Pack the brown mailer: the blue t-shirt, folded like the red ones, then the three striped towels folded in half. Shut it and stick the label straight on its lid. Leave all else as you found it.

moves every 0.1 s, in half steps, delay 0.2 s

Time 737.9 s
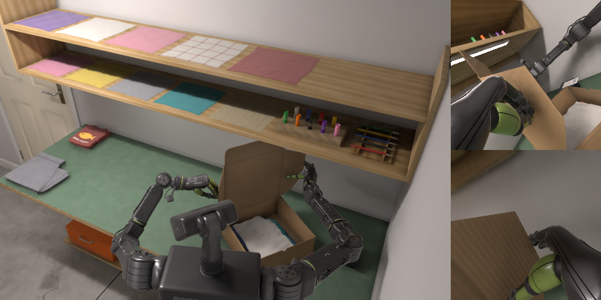C535 R585770601445534576574477564096t515488623i521606624m504606626r488607621l472604602e611757474 L491768550564577505423564495000t514458623i521448625m504449625r487449622l472447610e407786497

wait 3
R495498497 L497498498
hold
hold
L497498496
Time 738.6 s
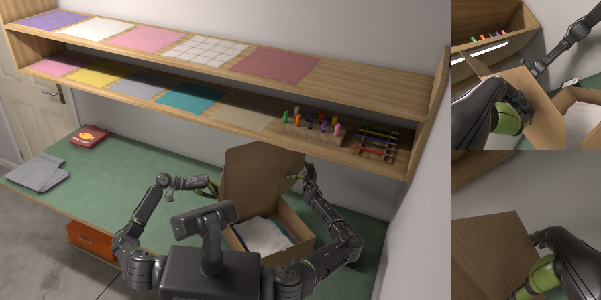C535 R584770601445534576574477564096t515488623i521606624m504606626r488607621l472604602e611757474 L490768550564577505423564495000t514458623i522449625m504449625r487449622l472447610e407786496

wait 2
R497498496
R496498495
R493496492 L500498496
R490496490 L503498495
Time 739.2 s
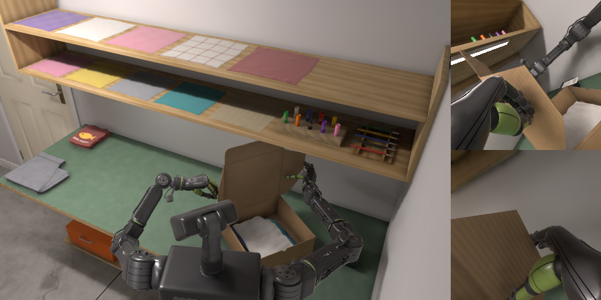C535 R584770601445534576574477564096t515488623i521606624m504606626r488607621l472604602e611757474 L490768550564577505423564495000t514458623i522449625m504449625r487449622l472447610e406786496

R489496487 L503498495500498500500
R488496484 L503498495
R488496484 L501500494
R488496484i501498501 L502500492
